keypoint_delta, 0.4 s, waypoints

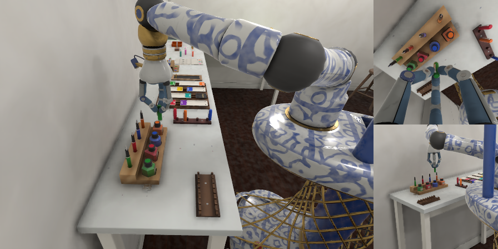R -79 299 529, 1 100 1, 94 -1 34, 7, tips 0 -11 146, 11 7 146, -10 5 146. Base. Camera 471, 1 56 83, 100 -2 0

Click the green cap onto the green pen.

R423490389505499503494500489t500514492i482490488m518490488 B500500500
